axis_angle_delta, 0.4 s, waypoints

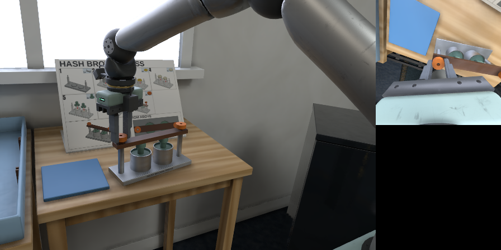R 595 313 126, 0 0 -100, 46 -89 0, 29. Base. Camera -61 488 421, 81 -46 -36, -46 -88 8

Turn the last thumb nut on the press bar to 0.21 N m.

position: 0.0 0.0 0.1; rotation: 0.00 0.00 -1.00 51.1; gripper: 0.1
base: 0.0 0.1 0.0
